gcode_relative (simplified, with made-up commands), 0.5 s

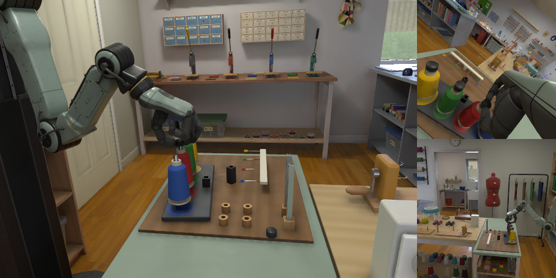R 548 -24 1023, 5 1 -100, 97 25 5, 9, tips 22 36 128, 24 74 130, 8 54 78, -13 50 69. Camera 846 -699 1282, -30 90 -31, 95 30 -4

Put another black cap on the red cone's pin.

G91 G1 X0.7 Y1.5 Z-2.5 A0.0 B0.0 C0.0 S5.7
M100 (thumb) 0.0 -1.4 0.2
M100 (index) -0.7 1.9 0.8
